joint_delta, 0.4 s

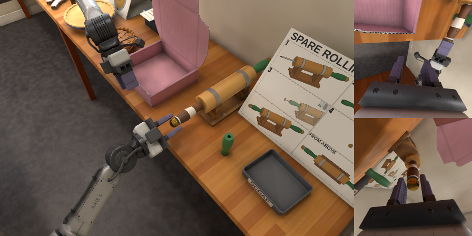R joints 0 23 -26 119 -28 -26 74, 507 -150 85, 97 26 0, -23 85 46, 33. L joints 79 37 -95 121 -111 50 -76, 434 20 122, 15 -55 -82, 22 -79 57, 42. Torso joints 324. Base. Camera 360 -553 683, 22 56 -80, 92 -40 -2

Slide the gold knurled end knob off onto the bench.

R459400591501700539730500 L501500500500501500500500
